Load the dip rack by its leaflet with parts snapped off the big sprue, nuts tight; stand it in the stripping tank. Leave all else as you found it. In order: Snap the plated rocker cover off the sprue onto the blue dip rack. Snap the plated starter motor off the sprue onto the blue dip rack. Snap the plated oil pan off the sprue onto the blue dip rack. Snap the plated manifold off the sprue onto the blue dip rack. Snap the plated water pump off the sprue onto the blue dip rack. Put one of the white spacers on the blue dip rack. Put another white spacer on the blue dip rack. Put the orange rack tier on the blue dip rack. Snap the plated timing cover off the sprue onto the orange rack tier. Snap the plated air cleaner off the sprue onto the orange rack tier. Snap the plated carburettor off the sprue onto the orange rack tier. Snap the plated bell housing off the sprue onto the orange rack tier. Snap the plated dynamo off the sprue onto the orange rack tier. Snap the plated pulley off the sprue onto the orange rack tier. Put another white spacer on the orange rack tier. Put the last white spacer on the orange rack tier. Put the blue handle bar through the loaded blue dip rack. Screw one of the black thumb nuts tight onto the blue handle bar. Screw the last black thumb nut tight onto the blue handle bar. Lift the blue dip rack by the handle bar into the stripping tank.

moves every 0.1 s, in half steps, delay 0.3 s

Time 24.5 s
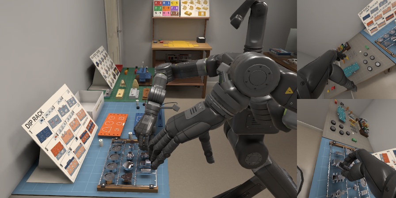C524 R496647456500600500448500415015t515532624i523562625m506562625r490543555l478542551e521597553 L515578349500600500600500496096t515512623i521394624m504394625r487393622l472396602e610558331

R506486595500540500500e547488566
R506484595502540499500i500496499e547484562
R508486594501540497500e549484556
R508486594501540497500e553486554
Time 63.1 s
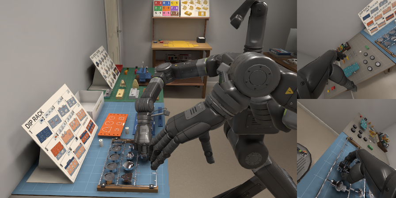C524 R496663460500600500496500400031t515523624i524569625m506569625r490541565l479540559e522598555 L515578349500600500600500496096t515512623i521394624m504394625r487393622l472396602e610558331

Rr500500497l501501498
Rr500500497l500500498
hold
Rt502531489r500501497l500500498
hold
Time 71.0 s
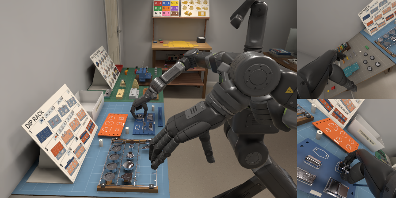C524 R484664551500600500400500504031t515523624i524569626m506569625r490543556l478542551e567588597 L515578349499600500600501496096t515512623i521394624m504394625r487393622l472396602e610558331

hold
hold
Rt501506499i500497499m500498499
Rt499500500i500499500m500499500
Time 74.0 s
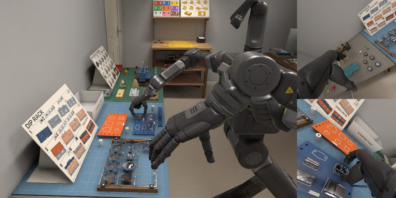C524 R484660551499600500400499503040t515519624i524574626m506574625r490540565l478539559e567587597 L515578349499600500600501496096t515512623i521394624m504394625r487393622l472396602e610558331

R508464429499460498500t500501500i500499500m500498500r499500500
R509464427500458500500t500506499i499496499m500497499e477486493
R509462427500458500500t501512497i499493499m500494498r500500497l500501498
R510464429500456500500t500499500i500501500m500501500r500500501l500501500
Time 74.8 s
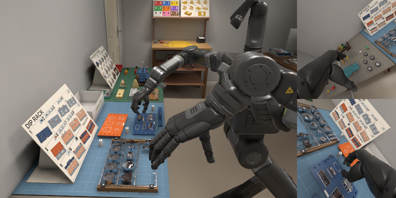C524 R488644527500600500410500457020t516531623i523566625m506566624r490540565l478539558e562582596 L515578349499600500600501496096t515512623i521394624m504394625r487393622l472396602e610558331

R507490446499468498500
R507496441499466498500
R509502440497466499500
R507510441498466501500
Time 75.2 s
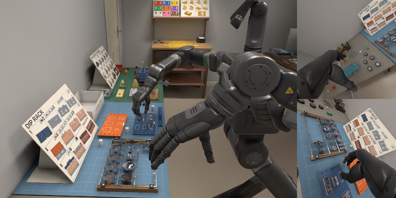C524 R490639515500600501423500436029t515525625i524569626m506569625r490540566l478539560e556581593 L515578349499600500600501496096t515512623i521394624m504394625r487393622l472396602e610558331

R508520438500462500500e455506471
R510526433500458500500e450508464
R510528429500458500500
R510530429500458500500
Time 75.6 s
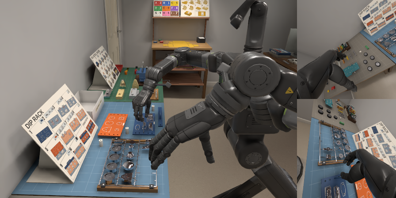C524 R491640503500600500440500420029t515525625i524569626m506569625r490540566l478539560e549583589 L515578349499600500600501496096t515512623i521394624m504394625r487393622l472396602e610558331

R510532429500458500500
R510532429497458499500
R509530431497458499500
R510530438498462501500
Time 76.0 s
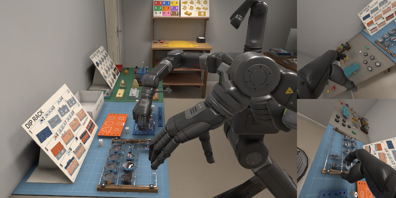C524 R493645491500600501462500408029t515525625i524569626m506569625r490540566l478539560e538585581 L515578349500600500600500496096t515512623i521394624m504394625r487393622l472396602e610558331

R507534454500472500500
R505538473500484500500e481518469
R502540490500492500500
R502538499
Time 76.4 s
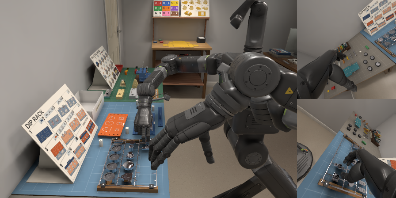C524 R496652476500600500491500400029t515525625i524569626m506569625r490540566l478539560e530590570 L515578349500600500600500496096t515512623i521394624m504394625r487393622l472396602e610558331

R501532502
R499520503
R500510500
hold
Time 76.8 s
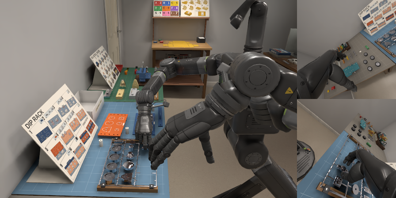C524 R496660474501600500497500400029t515525625i524569626m506569625r490540566l478539560e527594566 L515578349500600500600500496096t515512623i521394624m504394625r487393622l472396602e610558331

R501500502
hold
Rt500506500i500494500m500495500
hold
Rt500506500i500494500m500495500
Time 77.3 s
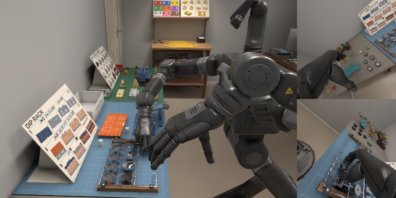C524 R496662474500600500496500400029t515525625i524569626m506569625r490540566l478539560e527596566 L515578349500600500600500496096t515512623i521394624m504394625r487393622l472396602e610558331

Rt500500499i500494500m500495500
Ri500494500m500495500
Rt500502499i499498499m500500499
Rt501516496i498494497m500495497r500500498l501500499
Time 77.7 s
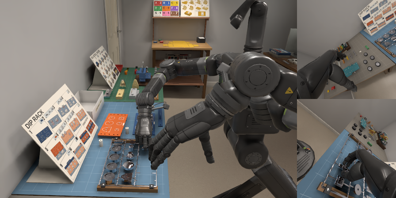C524 R496662474500600500496500400020t515529625i524563626m506564625r490540566l478539560e528596566 L515578349500600500600500496096t515512623i521394624m504394625r487393622l472396602e610558331

Rt503529490i497488495m500490495r500500497l501500497
Rt503529490i498487495m499489495
Rt503525491r500500497l501500497
Rt503525491r500500497l501501497
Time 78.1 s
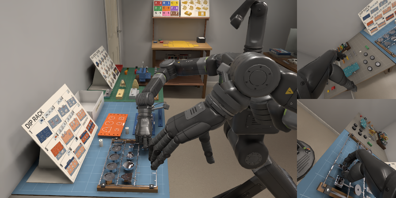C524 R496662474500600500496500400017t515530624i524562625m506562625r490540565l479539559e527596566 L515578349500600500600500496096t515512623i521394624m504394625r487393622l472396602e610558331

Rt504527490i497486495m500489495
Rt504528489m500488495r500500497l500500498
R498498501t504531487i497484494m500487494r500501497l500500498
Rt505533485i497482493m500486493l500500498
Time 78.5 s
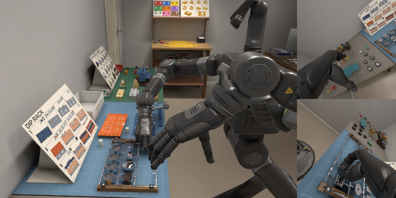C524 R496662474500600500496500400015t515531624i524561625m505561624r490540562l479539555e528596566 L515578349500600500600500496096t515512623i521394624m504394625r487393622l472396602e610558331

Rr500501497l500501498
R498492501
R500486500
R500478500r500501499l500501499
R500470500
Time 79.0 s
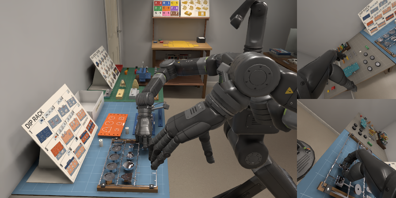C524 R496662474500600500496500400014t515532624i525561625m505561624r490541558l479540553e528596566 L515578349500600500600500496096t515512623i521394624m504394625r487393622l472396602e610558331

R500468500
R502488504r499501499
hold
hold
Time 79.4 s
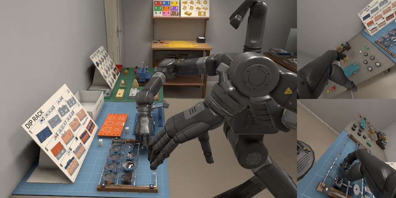C524 R496659474500600500496500400014t515532624i525561625m505561624r490541557l478541551e527595566 L514578349500600500600500496096t515512623i521394624m504394625r487393622l472396602e610558331

hold
hold
hold
hold
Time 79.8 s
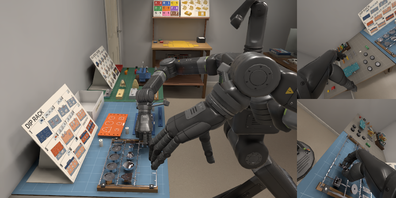C524 R496658474500600500496500400014t515532624i525561625m505561624r490542556l478541551e527594566 L515578349500600500600500496096t515512623i521394624m504394625r487393622l472396602e610558331

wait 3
R496486506500504500500t504526490i496485494m500490496r500501500
R488474512500510500500t503521493i496487496m500492497
R475474521498520501500t503518494i497489496m501494498
R463488529500530500500t502515495i498490496m501495498
R454496538500538500500t501513496i498490497e510486517
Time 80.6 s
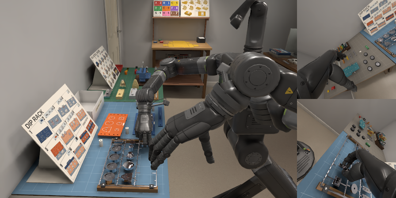C524 R496656474500600500495500400014t515532624i525562625m505561624r490543556l478541551e527594567 L515578349500600500600500496096t515512623i521394624m504394625r487393622l472396602e610558331

R450498540500540500500t501512496i498491497m500496498e510486517
R452498543500542500500t500511497e510488517
R456500543500542500500i498492498m500496499e513492518
R462498545500544500500t500511497m500497499
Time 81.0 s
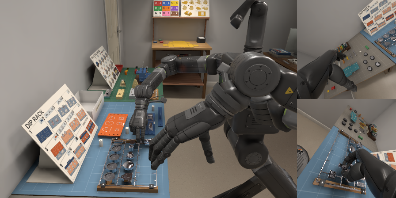C524 R488654480500600500475500403016t516531624i524562626m506562625r490543556l478541551e529591570 L515578349500600500600500496096t515512623i521394624m504394625r487393622l472396602e610558331

R467498547501544502500t501511497
R472498547501542502500t501510498
R477498549500542500500
R483498548500542500500
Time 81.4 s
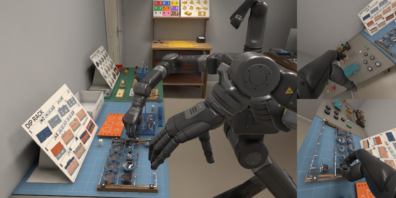C524 R480654488501600500448500414017t515531624i523562626m506562625r490543556l478541551e531589573 L515578349500600500600500496096t515512623i521394624m504394625r487393622l472396602e610558331

R489500552500542500500
R495500554500542500500
R497498555500542500500t500510497
R502498555500544500500
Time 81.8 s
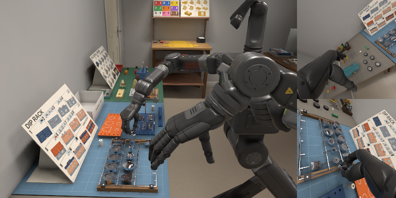C524 R476654497500600500426500432017t515530625i523562626m506562625r490543556l478541551e535589577 L515578349500600500600500496096t515512623i521394624m504394625r487393622l472396602e610558331

R505500556500542500500
R510500557500542500500
R514500557500542500500e528498522
R521500558500544500500
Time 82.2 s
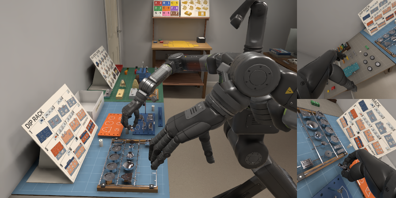C524 R475654507500600500410500456017t515530624i523562626m506562625r490543556l478541551e540590582 L515578349500600500600500496096t515512623i521394624m504394625r487393622l472396602e610558331

R524502559500542500500
R524504555500538500500
R522512545502530499500
R516526532502522499500
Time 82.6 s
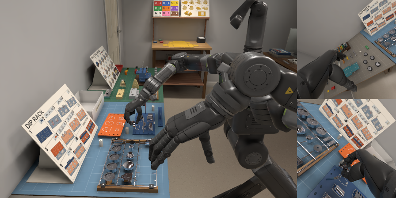C524 R478654517500600500402500479017t514530624i523562626m506562625r490543556l478541551e546591586 L515578349499600500600501496096t515512623i521394624m504394625r487393622l472396602e610558331

R507536519500512500500
R502534508500506500500
R501526502
R500514500
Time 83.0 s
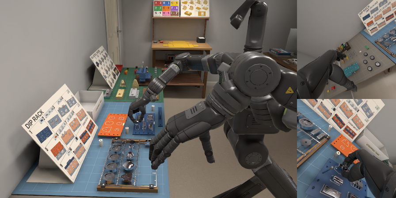C524 R482657526500600500400500502017t514530624i523562626m506562625r490543556l478541551e552592589 L515578349499600500600501496096t515512623i521394624m504394625r487393622l472396602e610558331

hold
R499502503
hold
hold
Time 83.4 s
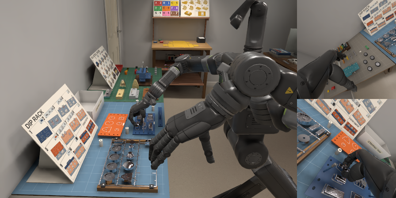C524 R482661526500600500400500504017t514530624i523562626m506562625r490543556l478541551e552594589 L515578349500600500600500496096t515512623i521394624m504394625r487393622l472396602e610558331

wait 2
R500500500500496500500
R500502500500492500500
R498504501
R498506501
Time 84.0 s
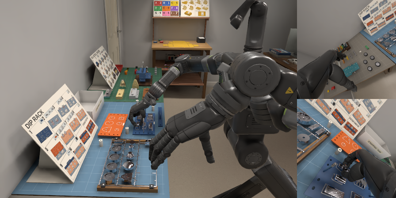C524 R482662527500600500400500504017t514530624i523562626m506562625r490543556l478541551e552595589 L515578349499600500600501496096t515512623i521394624m504394625r487393622l472396602e610558331

R500510500
R500510500
hold
hold
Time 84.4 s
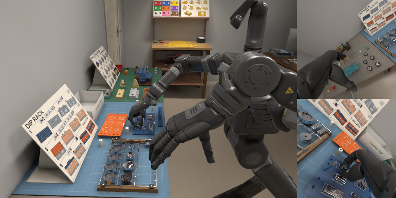C524 R482663526500600500400500500017t514530624i523562626m506562625r490543556l478541551e552595589 L515578349499600500600501496096t515512623i521394624m504394625r487393622l472396602e610558331

hold
Rt501508498i500495498m500498499
R496498502t500503500i500498500m500499500
Rt500499500i500501500m500501500
R495496503t500499500i499501500m500501500
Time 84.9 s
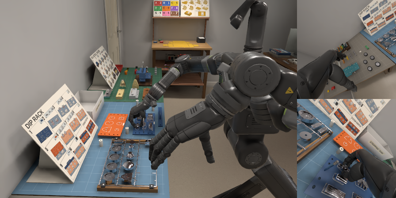C524 R482664526500600500400500500017t514530624i523562626m506562625r490543556l478541551e552595589 L515578349499600500600501496096t515512623i521394624m504394625r487393622l472396602e610558331

Rt500498500i499502500m500502500
R496498502t500498500i500503500m500503500
Rt500497500i500504500m500504500
Ri500504500m500502500r500500501l500500501
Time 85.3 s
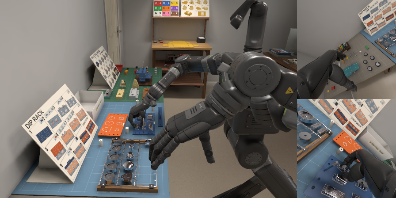C524 R482663526500600500400500500020t514528625i524563626m506563625r490543556l478541551e552595589 L515578349499600500600501496096t515512623i521394624m504394625r487393622l472396602e610558331

Rm500501500r500498503l500500503
Rt501500499m500501500r500497504l500499503
hold
R498496501t501500500r500499503l500500502
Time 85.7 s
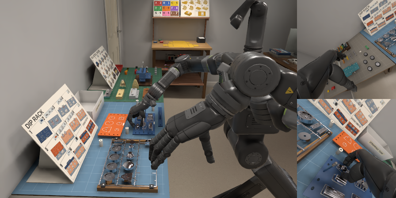C524 R482663526500600500400500500027t514525625i523568626m506567625r490543557l478541552e552595589 L515578349499600500600501496096t515512623i521394624m504394625r487393622l472396602e610558331

R498490501l500500502
R498482501r500501503
R501474502r500501503l500500502e500482504
R500468500500496500500t500499500i500501499m500502500r500500502
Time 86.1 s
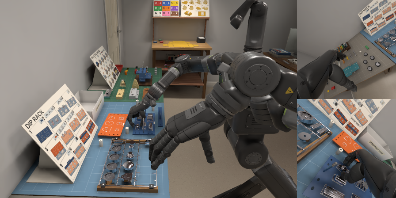C524 R482663526500600500400500500028t515525624i523568626m506568625r490540561l478541555e552595589 L515578349499600500600501496096t515512623i521394624m504394625r487393622l472396602e610558331

R497464499500492500500r500500502
R494470496499482498500r500500502l501500501
R490480494500472500500r500500502
R488492493500464500500
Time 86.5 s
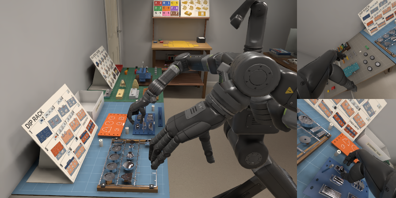C524 R482658526499600500400499499029t515525624i523569625m506569625r490541564l478541557e552592589 L515578349500600500600501496096t515512623i521394624m504394625r487393622l472396602e610558331

R487496491500460500500l500499501
R487498491500458500500
R489498490500458500500
R487498491500458500500
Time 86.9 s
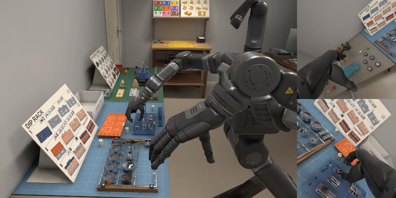C524 R480655525500600500402500480030t515524624i523569625m506570625r490540566l478541558e552590590 L515578349500600500600501496096t515512623i521394624m504394625r487393622l472396602e610558331

R487496491498456501500l501500501
R487496491498456501500
R489496490500458500500
R489498490500458500500l500499500e479490488
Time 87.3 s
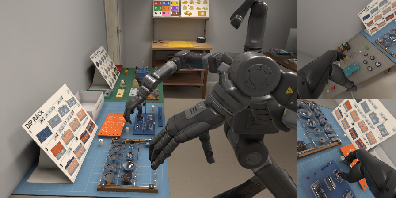C524 R478654523500600501412500453030t515524624i523569625m506570625r490540566l478540559e551588590 L515578349499600500600501496096t515512623i521394624m504394625r487393622l472396602e610558331

R486496489500456500500
R487496491500456500500
R488496488500456500500
R489498490500456500500
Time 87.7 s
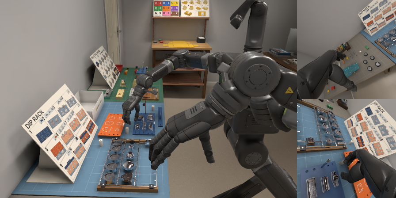C524 R475654521500600500429500430030t515524624i523569625m506570625r490540566l479539559e548586588 L515578349499600500600501496096t515512623i521394624m504394625r487393622l472396602e610558331

R487498491500456500500
R487498491500456500500
R487498491500458500500
R489496490500458500500
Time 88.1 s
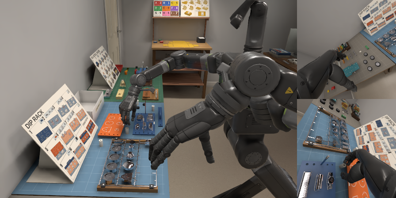C524 R473653518500600500452500412030t515524624i523569625m506570625r490540566l478539559e544587585 L515578349500600500600500496096t515512623i521394624m504394625r487393622l472396602e610558331

R489496490500458500500
R491498491500464500500
R493498495500472500500
R496498497500482500500
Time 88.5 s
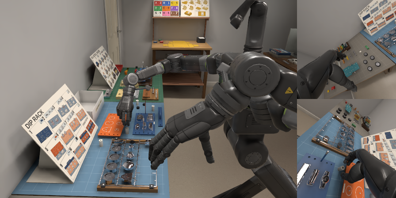C524 R471653516500600500479500402030t515524624i523569625m506570625r490540566l478539559e538590580 L515578349500600500600500496096t515512623i521394624m504394625r487393622l472396602e610558331

R496498502
R498500501
hold
hold
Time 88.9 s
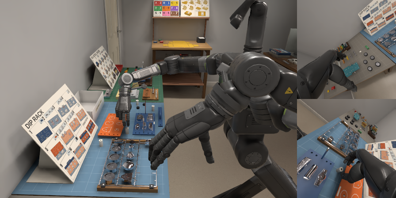C524 R469653515500600500496500400030t515524624i523569625m506570625r490540566l478539559e534592575 L514578349500600500600500496096t515512623i521394624m504394625r487393622l472396602e610558331

hold
R498512501e496498497
R496526497
R496536497
R500538500
R501532502
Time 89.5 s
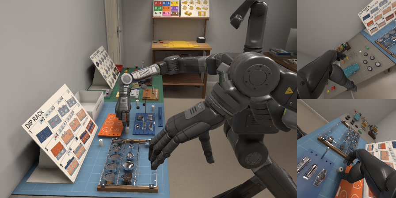C524 R469653515500600500496500400030t515524624i523569625m506570625r490540566l478539559e533592574 L515578349500600500600500496096t515512623i521394624m504394625r487393622l472396602e610558331

R501526502t500503500i500498500m500498500
Rt500505500i500496500m500496500
R499508503t500505500m500496500
Rt500505500i500496500m500496500
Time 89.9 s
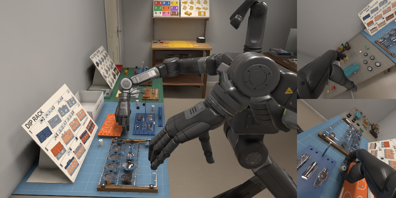C524 R469660514500600500496500400030t515524624i523569625m506570625r490540566l478539559e533595573 L514578349500600500600500496096t515512623i521394624m504394625r487393622l472396602e610558331

Rt500504500i500496500m501496500
Rt500504500i500496500m501496500
Rt500504500i500496500m500495500
Rt500504500i500496500m500495500
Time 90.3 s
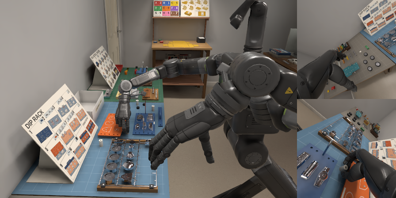C524 R468663514500600500496500400021t515530624i523565625m506565625r490540566l478539559e532596572 L515578349500600500600500496096t515512623i521394624m504394625r487393622l472396602e610558331

Rt500502500i500496500m500495500
Rt500499500i500501500m500495500
R501500502t500505498i500499499m500499499
Rt501511497i499496499m499498499r500500498l501501499
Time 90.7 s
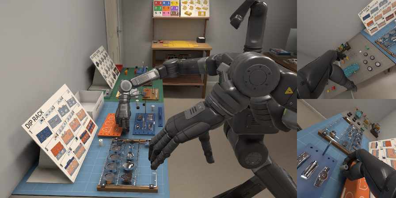C524 R468663514500600500496500400013t515533625i523561625m506560625r490540566l478539559e532596572 L515578349500600500600500496096t515512623i521394624m504394625r487393622l472396602e610558331

R501494502m500499498r500500497l501501497
R501482502t501508498m500497498
R504466500500504500500t501508498i499495498m500496498r500500497
R511454499500510500500t501509497i499494498m500495498r500500497l500500498
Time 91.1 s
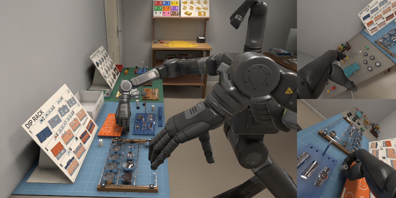C524 R468663514500600500496500400011t515534624i524561625m506559625r490540566l479539559e533596572 L515578349500600500600500496096t515512623i521394624m504394625r487393622l472396602e610558331

R520450499500520500500l500500498
R529454500500528500500t501510497r500500497l500500498e533466542
R537460498499536498500l500501498e539464544
R539460499499540498500i499494498r500501497l501501498
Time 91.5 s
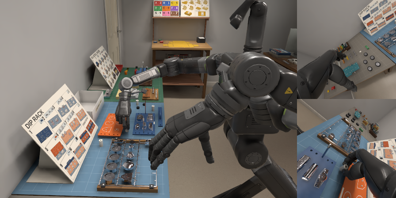C524 R469657514500600500493500400010t515535624i523561625m506559625r490540562l479540556e534594574 L514578349500600500600500496096t515512623i521394624m504394625r487393622l472396602e610558331

R541460498500540500500t501512497i499493498m499495498l500501498
R543460497498540501500t501513496m499494498r500501498l500501498
R542460495498540501500i499492497r500501498
R542460495499542498500l500501499
